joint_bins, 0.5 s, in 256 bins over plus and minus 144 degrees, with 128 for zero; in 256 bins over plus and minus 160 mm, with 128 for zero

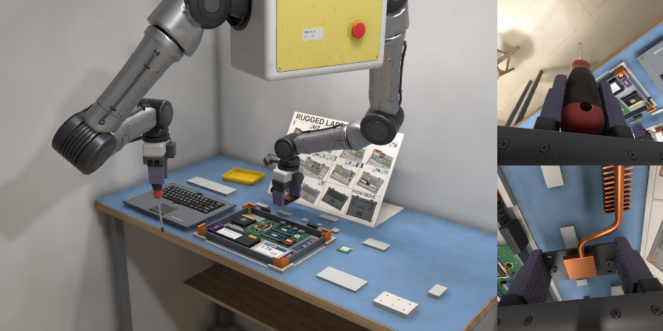R joints 8 17 -34 74 19 -69 7, 397 -193 55, 5 2 -100, 35 -94 0, 72. L joints 1 46 -38 122 35 -91 106, 301 260 245, 0 0 -100, 84 -54 0, 31. Torso joints 655. Base. Camera -1155 753 829, 83 -44 -34, -47 -88 -1

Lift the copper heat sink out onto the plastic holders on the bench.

129 127 128 123 128 132 127 168 128 128 128 128 128 128 128 60 128 128 128 128
